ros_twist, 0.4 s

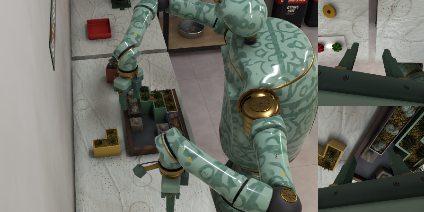R 485 -54 120, -1 0 -100, -56 -83 1, 64. L 345 417 172, 0 0 -100, -5 -100 0, 51. Base. Camera 373 1191 1191, 0 -75 -66, -100 -1 0

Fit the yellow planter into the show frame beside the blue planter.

right_twist: {linear: {x: 0.104, y: 0.176, z: -0.036}, angular: {x: 0.00, y: 0.01, z: -1.35}}
right_gripper: {position: 0.064}
left_twist: {linear: {x: 0.000, y: 0.000, z: 0.000}, angular: {x: 0.00, y: 0.00, z: 0.00}}
left_gripper: {position: 0.051}
cmd_vel: {linear: {x: 0.000, y: 0.000}, angular: {z: 0.000}}
